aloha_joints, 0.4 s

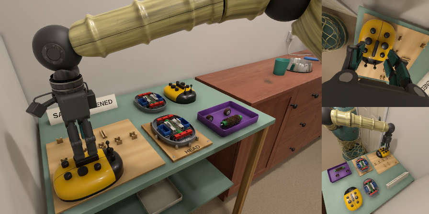R joints 128 17 60 90 -53 -75 -18, 750 53 928, 0 1 -100, 98 -22 0, 62. Torso joints 411. Camera 336 172 1244, 63 -60 -49, -69 -72 -1
[2.229, 0.289, 1.050, 1.574, -0.919, -1.313, -0.315, 0.55, 0.411]

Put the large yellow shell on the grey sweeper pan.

[2.215, 0.282, 1.029, 1.588, -0.931, -1.285, -0.308, 0.22, 0.411]
